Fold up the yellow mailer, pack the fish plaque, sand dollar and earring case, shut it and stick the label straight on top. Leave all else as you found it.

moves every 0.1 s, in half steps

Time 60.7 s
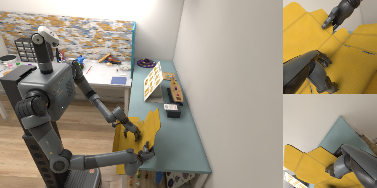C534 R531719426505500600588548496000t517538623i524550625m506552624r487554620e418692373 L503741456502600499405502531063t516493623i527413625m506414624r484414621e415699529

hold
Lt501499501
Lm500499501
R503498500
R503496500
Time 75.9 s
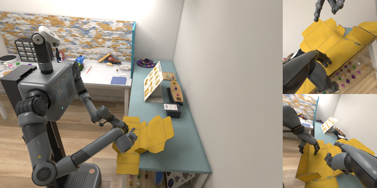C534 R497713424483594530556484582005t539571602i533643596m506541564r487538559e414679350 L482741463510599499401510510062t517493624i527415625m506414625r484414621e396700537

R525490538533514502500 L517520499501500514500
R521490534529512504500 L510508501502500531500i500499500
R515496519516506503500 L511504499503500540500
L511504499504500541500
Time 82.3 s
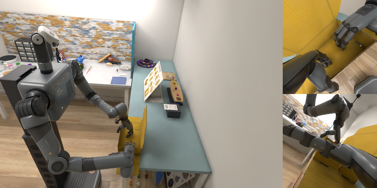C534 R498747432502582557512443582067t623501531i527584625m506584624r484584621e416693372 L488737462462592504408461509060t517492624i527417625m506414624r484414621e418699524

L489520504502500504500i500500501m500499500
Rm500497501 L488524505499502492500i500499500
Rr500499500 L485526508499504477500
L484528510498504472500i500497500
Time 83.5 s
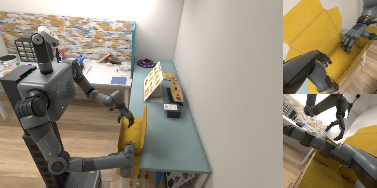C534 R498747432502582557512443581067t623501531i527584625m506584625r484584621e416693372 L490717471480598507407479529062t517493624i527414625m506414625r484414621e416696535

L547476583507528522500
L537484594510524525500
L532490597511520523500
L531492599511518523500
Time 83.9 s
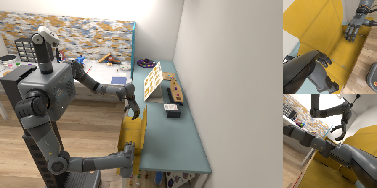C534 R498747432503582557512443581067t623501531i527584625m506584625r484584621e416693372 L498713491466592519419461544062t517493624i527414625m506414625r484414621e426689541

L533492596510520525500
L541492592503522524500e545442540
L551490587496522523500e548436537
L559488578487520521500e552444514
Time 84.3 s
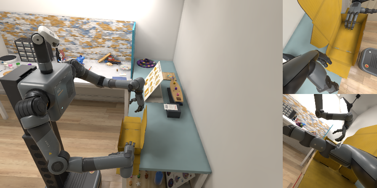C534 R498747432502582557512443581067t623501531i527584625m506584625r484584621e416693372 L506711512453584528436446554062t517493624i527414625m506414625r484414621e435678549

L564490567479520518500e556454491
L565490562477520517500
L557494553481518515500
L533498532491510508500
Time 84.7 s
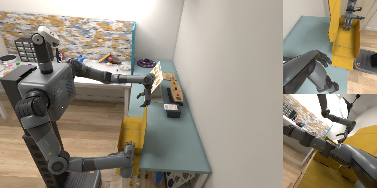C534 R498747432502582557512443581067t623501531i527584625m506584625r484584621e416693372 L519708526445580523453448571062t517493624i527414625m506414625r484414621e449666544

hold
hold
hold
L503502500500500500500
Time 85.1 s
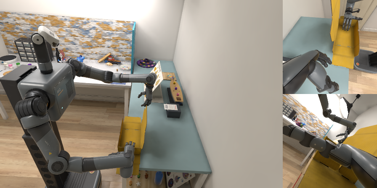C534 R498747432503582557512443581067t623501531i527584625m506584625r484584621e416693372 L520708527445580523454448572062t517493624i527414625m506414625r484414621e450665544

L503502500t504499500i500496500m500502500r500502500
Lt517485500i500496501m500510501r501512500
Lt517479501i502484498m500509502
Lt516468494i502484497m500515497r501515498
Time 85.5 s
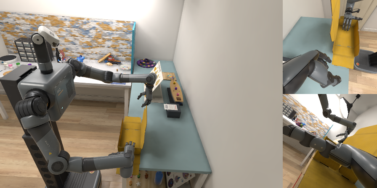C534 R498747432503582557512443581067t623501531i527584625m506584625r484584621e416693372 L520708527445580523454448572047t533477625i528403625m506423626r485425621e450665544

Lt510466488i502484496m500515496r501515496
Lt505467485i502485494m500514495r501514496
Lt500472485i502485494m500514494r501514495
Lt499481488i501486493m500513493r501513494
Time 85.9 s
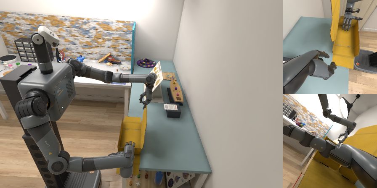C534 R498747432503582557512443581067t623501531i527584625m506584625r484584621e416693372 L520708527445580523454448572011t540440610i530384619m506440620r486442616e450665544

Lt499489493i501489493m500513492r501513493
Lm500512492r501512492
Li501494496m500511491r501511492
Li501494496m500510491r501510491
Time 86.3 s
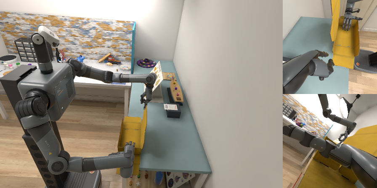C534 R498747432503582557512443581067t623501531i527584625m506584625r484584621e416693372 L520708527445580523454448572000t539429603i531375613m506458607r488460605e450665544

Li501494496m500509490r501510490
Li501494496m500509490r501509490
Li501495495m500508489r500508489
Li501495495m500507489r500507489
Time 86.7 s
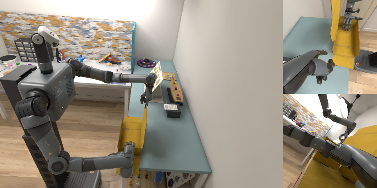C534 R498747432503582557512443581067t623501531i527584625m506584625r484584621e416693372 L520708527445580523454448572000t539429603i532369609m506468596r488470593e450665544

L504504501i501493493m500504491r500506489
Li501491491m500502493r500504491
Li501492491m500500494r500501493
Lm500499495r500500495
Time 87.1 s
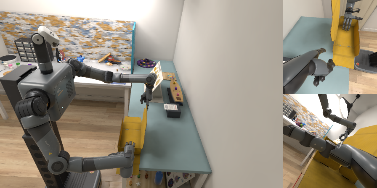C534 R498747432503582557512443581067t623501531i527584625m506584625r484584621e416693372 L520708527445580523454448572000t539429603i533358598m506472584r489476580e450665543

Li500498498m500499496r500499495
L502512491502500501500m500498496r500499496
L500544463503502503500m500498496r500498496
L499574441505502504500m500498496r500498496
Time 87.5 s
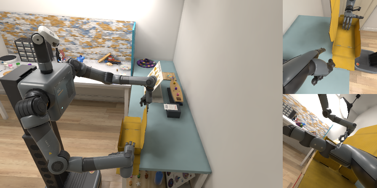C534 R498747432503582557512443581067t623501531i527584625m506584625r484584621e416693372 L520714522444579525455446572000t539429603i533357597m506470578r488474574e450667541

L499586441505502504500m500498496r500498496
L493582454503502503500m500498496r500498496
L477570475m500498496r500498496
L458554490500500494500m500498496r500498496
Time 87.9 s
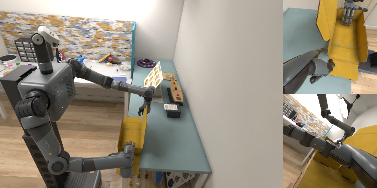C534 R498747432502582557512443581067t623501531i527584625m506584625r484584621e416693372 L516731513444578527457444571001t539429603i533357597m506467573r488471568e449673535

L436534497496502486500m500498497r500498497
L422518492494502479500m500497497r500497497
L425514474495498472500m500497497r500497497
L439516454496492468500i500501501m500497497r500497497
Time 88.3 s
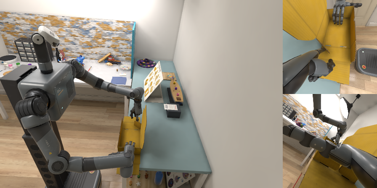C534 R498747432502582557512443581067t623501531i527584625m506584625r484584621e416693372 L502735511457587524449454573003t539429603i533356595m506464569r488468565e429684547

L455516439499484470500i500500499m500497497r500497497
L470514431498478475500m500497497r500497497
L487512430499472480500r500497497
L501512432499468483500i500499499r500497498
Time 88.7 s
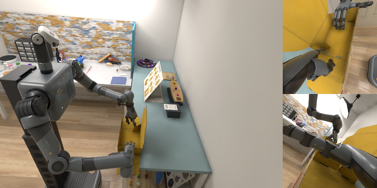C534 R498747432502582557512443581067t623501531i527584625m506584625r484584621e416693372 L495738494473595516426469560004t539429603i533358596m506460565r487463560e414691546

L519514436497468482500
L521512455498476487500i500500501
L503502500500502500500i500501502
L485490545502524510500
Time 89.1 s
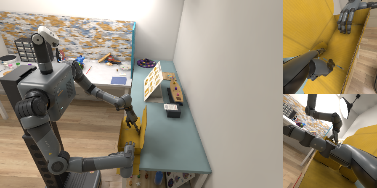C534 R498747432502582557512443581067t623501531i527584625m506585625r484584621e416693372 L497739489477596514420473554004t539429603i533358598m506460565r487462559e413694542

L476480572502528513500
L471472581504522511500i500499499
L461460580505512504500i500499498
L450454581503506497500
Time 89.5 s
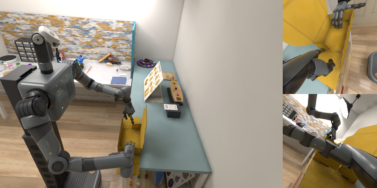C534 R498747432502582557512443581067t623501531i527584625m506584625r484584621e416693372 L490733504475595519429469563004t539429603i533358597m506460565r487462559e408689553

L440456580500506494500
L434464578497512495500
L434482570494522495500
L437506551494528495500
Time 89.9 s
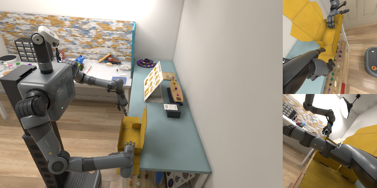C534 R498747432502582557512443581067t623501531i527584625m506584625r484584621e416693372 L475726522483597518435475572004t539429603i533358596m506460565r487462559e389681563

L449536522495526496500
L468558494496520499500
L494568473497510500500
L521560470500504500500
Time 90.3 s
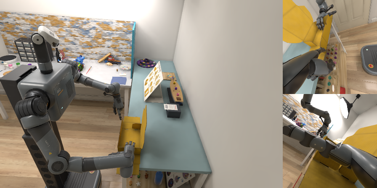C534 R498747432502582557512443581067t623501531i527584625m506584625r484584621e416693372 L469736521487598517444478580004t539429603i533358596m506460565r487462559e381680563

L556532482502508501500
L579504489505514504500e591518490
L585490482512520508500i500499500e608512486
L577484469516524509500i500500501
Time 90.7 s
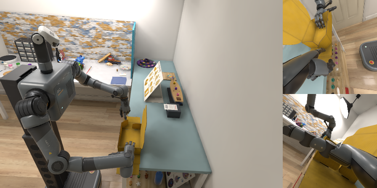C534 R498747432502582557512443581067t623501531i527584625m506584625r484584621e416693372 L485739516486596526456471585004t539429603i533357597m506460565r487462559e399684560

L566484462516530506500i500499500
L553488461512534505500
L541492462509536502500i501496494
L533496460506536502500
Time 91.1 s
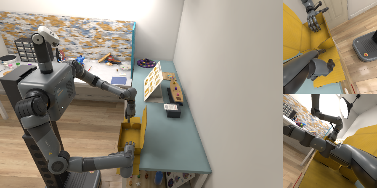C534 R498747432502582557512443581067t623501531i527584625m506585625r484584621e416693372 L495736509490592537477462590004t539429603i533358598m506460565r487462559e419683555

L524498454504536501500
L508500448500532500500i501496494
L475502446500520500500
L456502450500508500500i501496494
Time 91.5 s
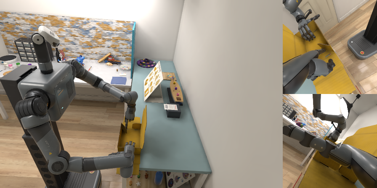C534 R498747432502582557511443581067t623501531i527584625m506585625r484584621e416693372 L496736499498592540498460591004t539429603i533357596m506460565r487462559e425683551

L468500472i501496494
hold
Li501496494
L504502501499502502500
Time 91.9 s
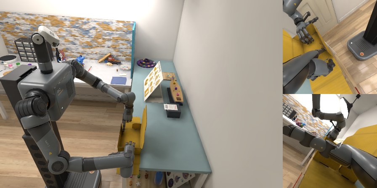C534 R498747432502582557512443581067t623501531i527584625m506585625r484584621e416693372 L491736495499592540498460592005t539429603i534355594m506460565r487462559e424684551

L503502500i501496494
Li501496494
L509502508500498500500i501496494
L533502529500494500500i501496494
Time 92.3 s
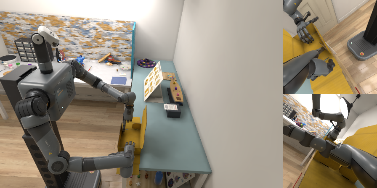C534 R498747432502582557512443581067t623501531i527584625m506585625r484584621e416693372 L492736496499592540498460592007t539429603i534352589m506460565r487462559e424684551

L546502551497490500500
L527502563489484498500i500502502
L499504565480476496500i499504506
L480506562476474495500
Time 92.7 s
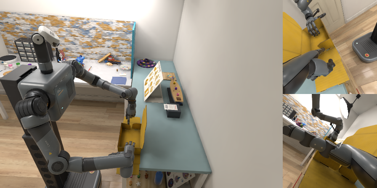C534 R498747432502582557511443581067t623501531i527584625m506585625r484584621e416693372 L496736510495596529483470594005t539429603i534355593m506460565r487462559e420682555

L475508558474476493500
L471510554474476493500i500499499
L464514551475474492500e409506516
L453518547478474492500i500499499e400506508
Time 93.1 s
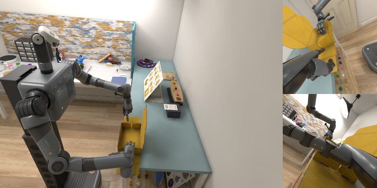C534 R498747432502582557512443581067t623501531i527584625m506585625r484584621e416693372 L490738520497599511467488594005t539429603i534355594m506460565r487462559e401683561

L443520546478474492500i500501501
L439520545480472490500i500501501
L436524545481470488500i500501502
L438530544481470488500i500502502
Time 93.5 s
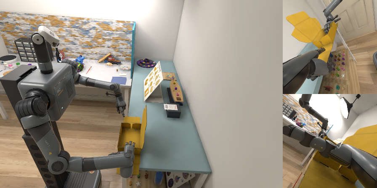C534 R498747432502582557512443581067t623501531i527584625m506585625r484584621e416693372 L477742529504600495447507585005t539429603i534356595m506460565r487462559e377682561

L446542543481474488500i500502502
L466568542484480488500i500498497
L491582532484486488500
L520568507488492492500
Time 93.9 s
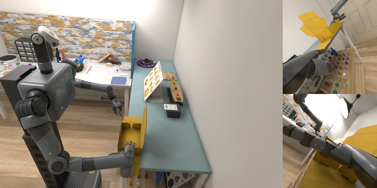C534 R498747432502582557512443581067t623501531i527584625m506585625r484584621e416693372 L469756538515597482436523573004t539429603i533358598m506460565r487462559e366684553

L539538486494496495500i500496495
L542500476
L539468473500502500500i500498497
L537438479502506501500i500499498
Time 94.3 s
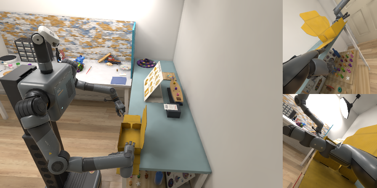C534 R498747432502582557512443581067t623501531i527584625m506585625r484584621e416693372 L477757533517596480436527572005t539429603i534355594m506460565r487462559e372688552

L536422481500510500500i501496494
L536418471497514497500i501496494
L535424457494514498500
L533432444493516496500i501496494
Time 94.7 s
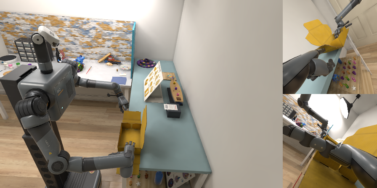C534 R498747432502582557512443581067t623501531i527584625m506585625r484584621e416693372 L485738525517596476444529578005t539429603i534355595m506460565r487462559e377686556

L530444433493518496500
L526458425494518498500
L523470422497518497500i501496494
L522480423502520501500
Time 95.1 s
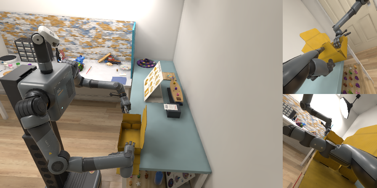C534 R498747432503582557512443581067t623501531i527584625m506585625r484584621e416693372 L490729508515595471456533584007t539429603i534351588m506460565r487462559e386687557

L521486428509524505500
L518494444519522509500i500502502
L514500459525520511500i499505508
L512504471529520512500i499510513e565492499
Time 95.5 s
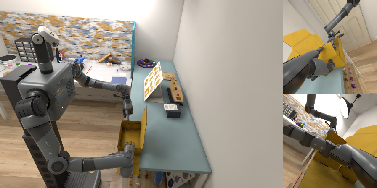C534 R498747432503582557512443581067t623501531i527584625m506585625r484584621e416693372 L492727497504599484469517594007t539429603i534352589m506460565r487462559e400686557

L509504489525514508500i499510513
L502496525504498501500i499508511
L493494560487482494500i500498498
L485502580483474493500i501496495
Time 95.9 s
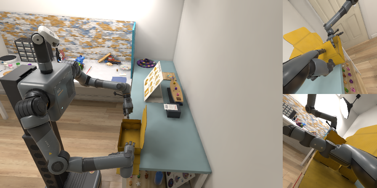C534 R498747432503582557511443581067t623501531i527584625m506585625r484584621e416693372 L492726505506599484465517592004t539429603i533358598m506460565r487462560e400685559

L484508585485470492500i501496494
L485510580487468494500i501496494
L489506567488470492500
L493492550487472491500
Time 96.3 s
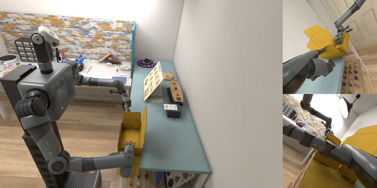C534 R498747432502582557512443581067t623501531i527584625m506585625r484584621e416693372 L489727521516596476446529579005t539429603i533356595m506460565r487462560e384685559

L498482536487476491500i500497496
L501488517492486493500i500498497
Li500499499
hold
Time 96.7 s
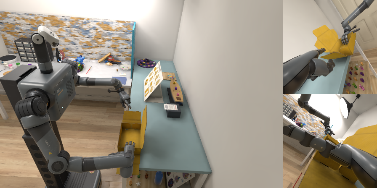C534 R498747432502582557512443581067t623501531i527584625m506585625r484584621e416693372 L489725524522594473441535573005t539429603i534355595m506460565r487462560e378685557

hold
Lt492503504i499510511m500501507r500501507
Lt491520514i499509510m500499508r500500508
Lt489522515i499507508m500499509r500499508
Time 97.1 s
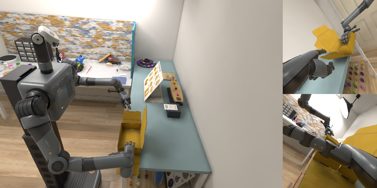C534 R498747432502582557512443581067t623501531i527584625m506585625r484584621e416693372 L489725524522594473441535573012t532440612i533363603m506460572r487463566e378685557

L503502500t488524512i499513510m500498509r500499508
Lt490523508i499513510m500497509r500498509
Lt493521505i498513509m500497509r500497509
Lt496519503i498514508m500496509r500497509
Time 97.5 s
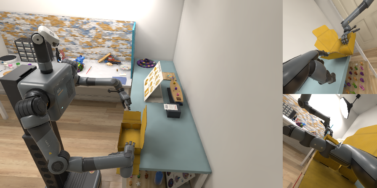C534 R498747432502582557512443581067t623501531i527584625m506585625r484584621e416693372 L489725524522594473441535573034t520468623i531378615m506457584r487460578e378685557

Lt497517501i498514507m500495509r500496509
Lt498516500i498515506m500494509r500495509
Lt498511500i498515505m500493509r500494509
Lt499507500i498515504m500493508r500494508
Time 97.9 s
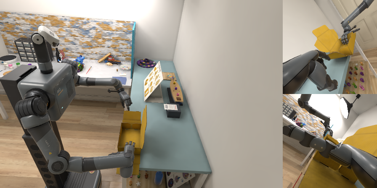C534 R498747432502582557512443581067t623501531i527584625m506585625r484584621e416693372 L489725524522594473441535573045t517486623i529398623m506449596r487454590e378685557

Lt499504500i498516503m500492508r500493508
L503502500497500500500i499506501m500483519r499484519
L504506498488500492500t500501500i499506500m500472525r498467527
L505510494479498482500i499509499r498471521
